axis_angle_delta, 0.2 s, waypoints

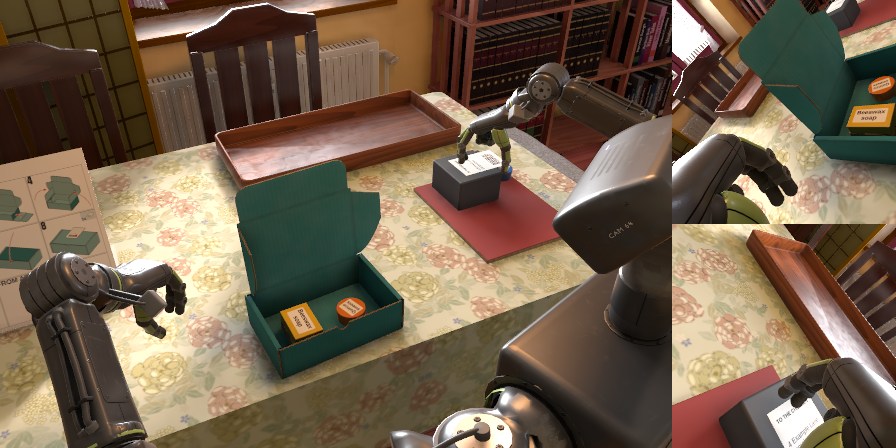R 547 -413 882, 0 0 -100, 97 26 0, 80, tips 15 -1 124, 24 94 126, 7 94 126, -10 40 66, -22 39 60. L 525 340 927, 9 -15 -99, -54 83 -17, 28, tips 15 -26 124, 24 -69 125, 6 -68 125, -10 -40 66, -21 -39 59. Base. Camera -143 529 1544, 64 -50 -58, -63 -77 -5

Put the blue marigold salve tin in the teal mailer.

right position: 1.8 -5.1 0.0; rotation: -0.01 0.01 -1.00 9.5; thumb: 0.0 0.0 0.0; index: 0.0 0.0 0.0; middle: 0.0 0.0 0.0; ring: 0.0 0.0 0.0; little: 0.0 0.0 0.0
left position: 0.0 0.0 0.0; gripper: 2.8; thumb: 0.0 -0.1 -0.1; index: 0.0 0.1 0.0; middle: 0.0 0.0 0.0; ring: 0.0 0.0 0.0; little: 0.0 0.0 0.0
base: 0.0 0.0 0.0
